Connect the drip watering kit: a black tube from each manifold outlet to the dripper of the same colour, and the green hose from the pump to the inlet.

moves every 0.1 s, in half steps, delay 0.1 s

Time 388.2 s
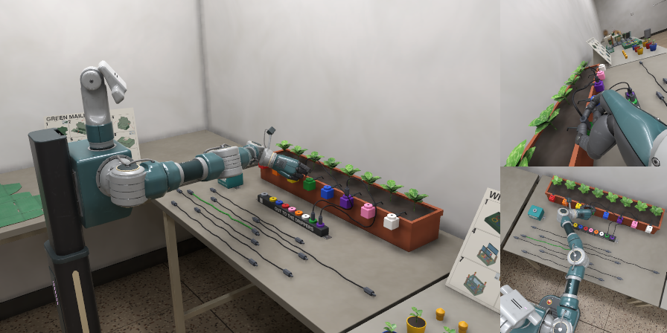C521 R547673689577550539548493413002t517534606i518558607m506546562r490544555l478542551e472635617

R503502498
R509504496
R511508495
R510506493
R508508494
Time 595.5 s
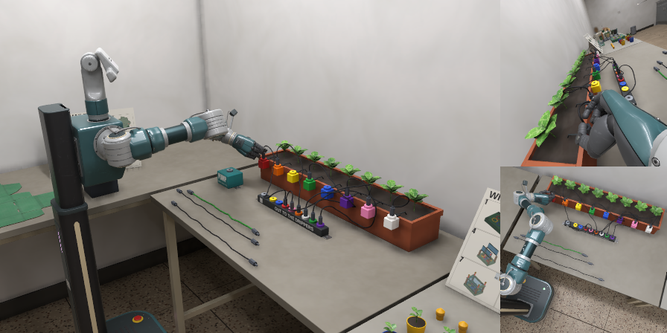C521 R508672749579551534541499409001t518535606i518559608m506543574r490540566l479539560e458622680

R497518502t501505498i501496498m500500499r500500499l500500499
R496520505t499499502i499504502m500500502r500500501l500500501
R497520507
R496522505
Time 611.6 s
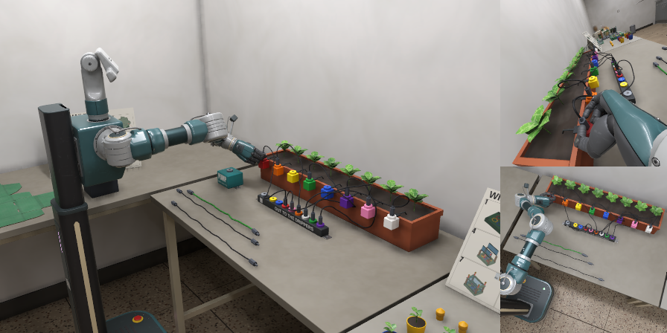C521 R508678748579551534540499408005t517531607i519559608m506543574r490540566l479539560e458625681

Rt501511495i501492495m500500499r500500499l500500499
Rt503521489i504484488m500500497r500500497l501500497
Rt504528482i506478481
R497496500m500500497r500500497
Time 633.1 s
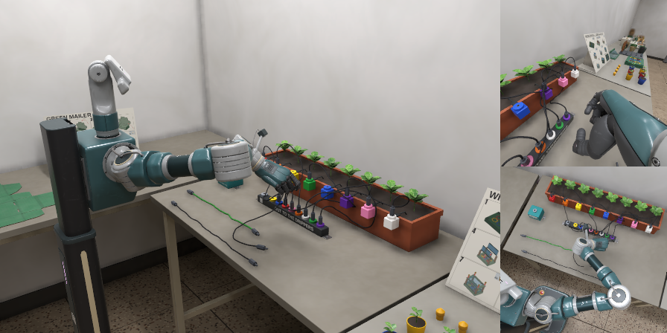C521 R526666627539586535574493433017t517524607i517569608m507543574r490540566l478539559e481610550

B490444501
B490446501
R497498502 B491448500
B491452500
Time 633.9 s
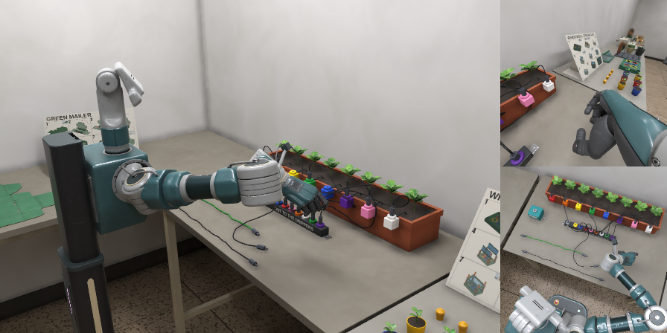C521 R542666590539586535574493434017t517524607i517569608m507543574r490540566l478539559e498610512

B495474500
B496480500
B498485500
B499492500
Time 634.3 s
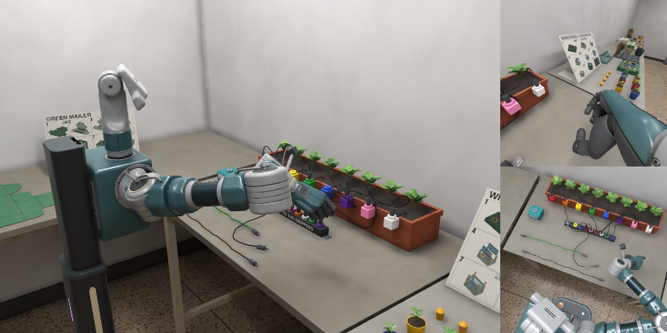C521 R547666580539586535574493434017t517524607i517569608m507543574r490540566l478539559e503610502

hold
hold
hold
hold
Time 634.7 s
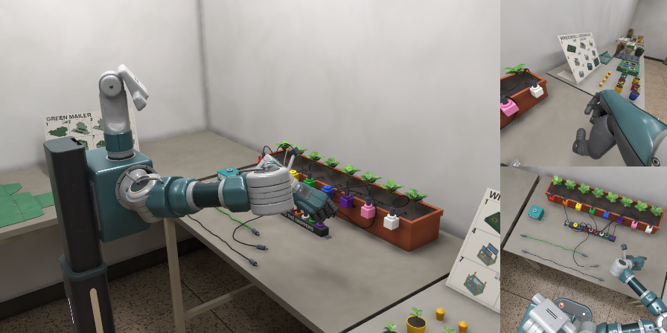C521 R547666580539586535574493434017t517524607i517569608m507543574r490540566l478539559e504610500

hold
R489502505497494502500
R479506512492486506500
R471512518485476510500
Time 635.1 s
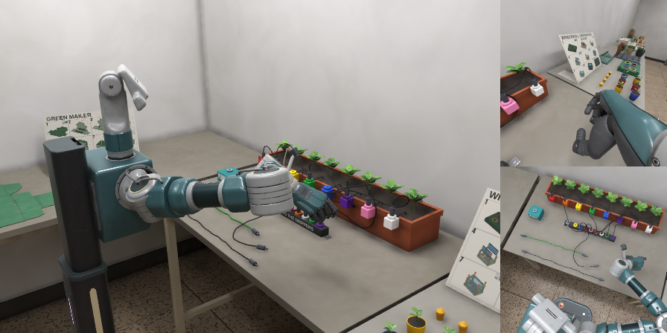C521 R546667580537586534576493436017t517524607i517569608m507543574r490540566l478539559e504610500

R467514519482470513500
R462518522479464515500
R457518526474460516500
R455520527470458514500
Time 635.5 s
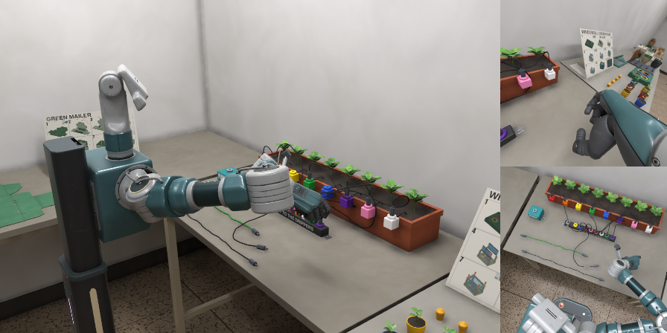C521 R539670584521593529589494454017t517524607i517569608m507543574r490540566l478539559e504609501

R454520528471458511500
R454522528470458509500e508482529
R455522527469458507500e508480536
R455520527469456505500e508480539
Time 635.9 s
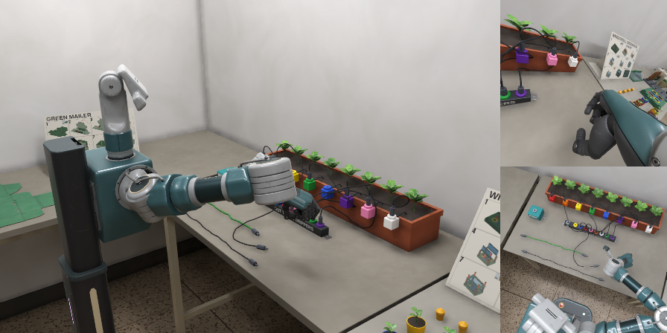C521 R530675589507599513599495484017t517524607i517569608m507543574r490540566l478539559e506606506

R454520528470456502500
R454520528470458499500
R454522528469458497500
R455522527469458495500
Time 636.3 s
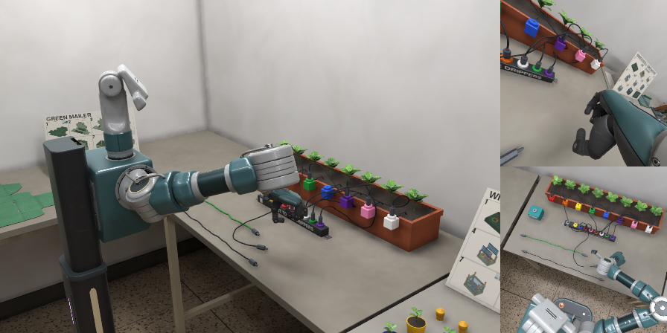C521 R521679594505600492599496514017t517524607i517569608m507543574r490540566l478539559e508602516

R455522527470456492500
R454522528470456489500
R454522528472458488500e509512562
R454524528474458487500e508518563
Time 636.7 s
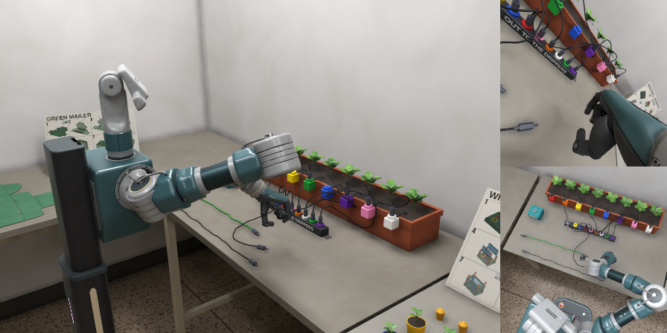C521 R513684599516595474590497544017t517524607i517569608m507543574r490540566l478539559e509600529

R456526524474458484500e504514565
R457530523475456481500e497506576
R460534523476458480500
R463536521481458479500
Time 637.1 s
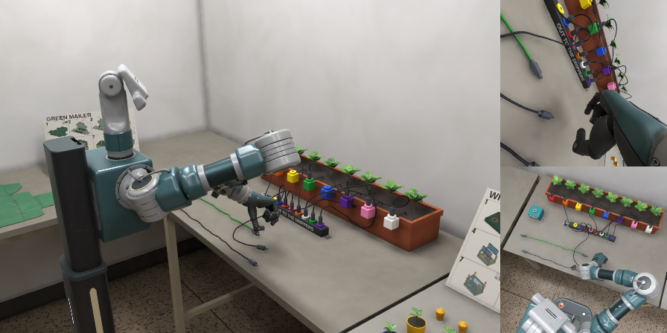C521 R506689603535587465572499569017t517524607i517569608m507543574r490540566l478539559e510602543

R470538516482460478500
R475542513487468482500
R482544510490476485500
R487538506494486492500
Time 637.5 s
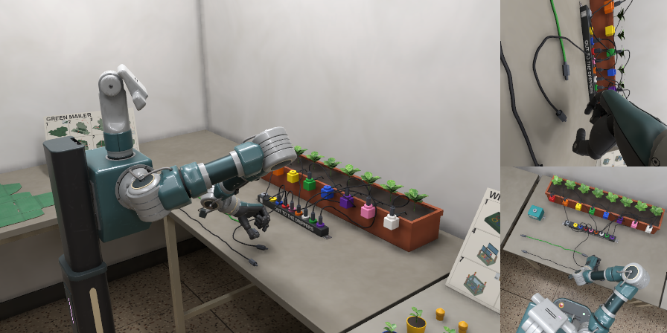C521 R501697607555577466553500585017t517524607i517569608m507543574r490540566l478539559e509605558

R492530503
R496516501
R497506500
hold
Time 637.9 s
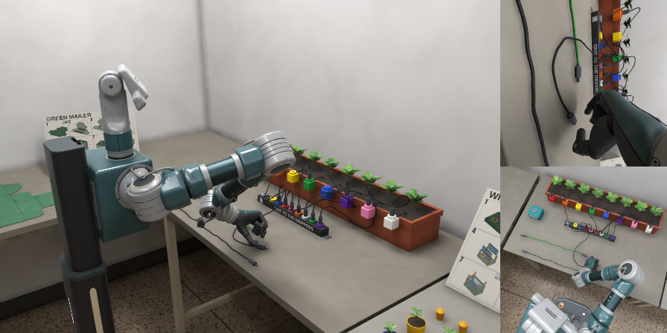C521 R501702607558574467549500587017t517524607i517569608m507543574r490540566l478539559e509610563

hold
R500510503
R502522503502498499500
R502532503
R501532502499496498500
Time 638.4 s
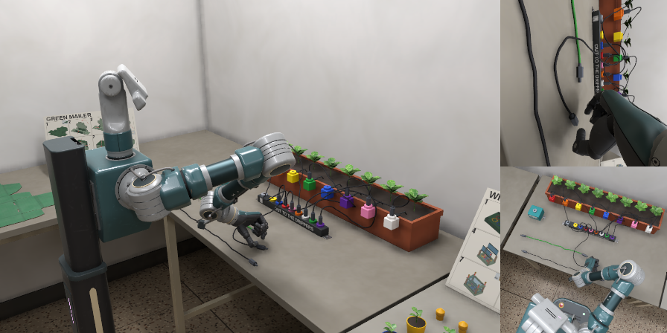C521 R501704608558574468549500587017t517524607i517569608m507543574r490540566l478539559e509612563

R500526503
R497518502
hold
R497502500
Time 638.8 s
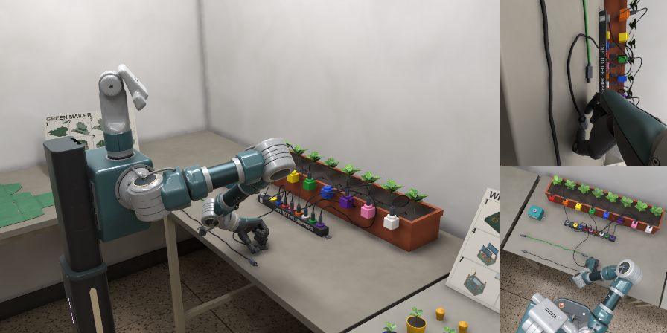C521 R501710608559574468547500588017t517524607i517569608m507543574r490540566l478539559e509616566

hold
Rt501500500i500499500
hold
R497502500t501504500i500495500
Rt501505500
R496502501
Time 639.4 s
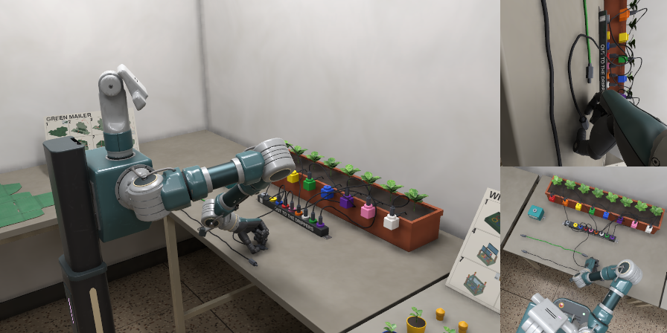C521 R501710608560574468547500588014t516526606i517567607m507543574r490540566l478539559e509616566

Ri501495500
hold
Rt501502500i501496500
Rt501502500i501496500
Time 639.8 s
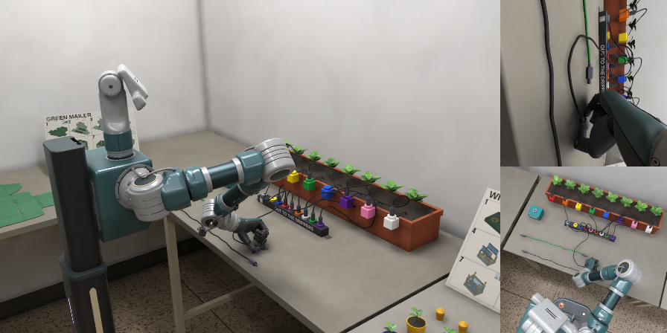C521 R501710609560574469547500588008t517529606i518563607m507543574r490540566l478539559e509616566

Rt500503500i500496501
Rt500503500i500496501
Ri500496500
Rt502508496i502492496m500500499r500500499l501500499
Rt503518490i504483489m500500497r500500497l501500497
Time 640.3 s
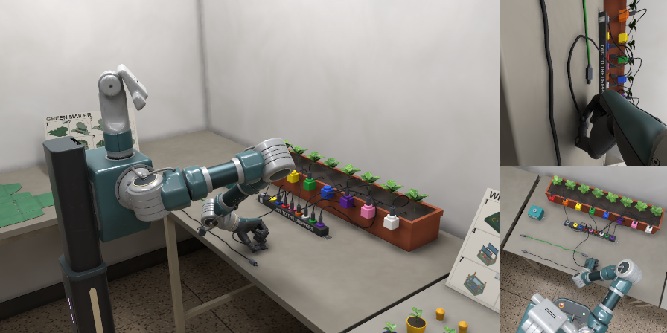C521 R501710609560574469547500588004t517532607i518560608m507543574r490540566l478539559e509616566

Rt504525483i505477483
Rt504524484i505478484m500500497r500500497
R497498500t503525485i505477484m500500497r500500497l501501497
R496490498m500500497
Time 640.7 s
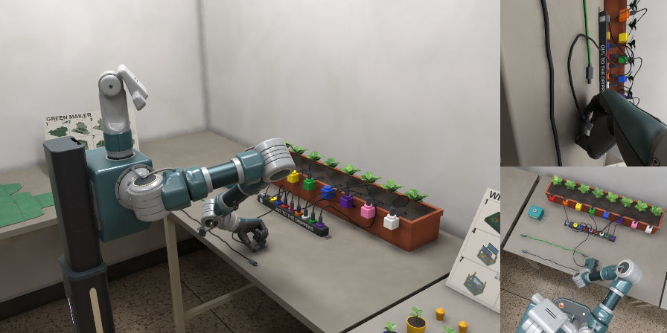C521 R501710608559574469547500588001t518535605i519558606m507543571r490540563l479539557e509616566

R499476498m500500497r500500497
R499462498t502520487i505479485m500500497r500500497l500500498
R497464500t501516490i503482488m500500497l500500498
R496480501t501512493i503486491m500500497r500501497l500500498
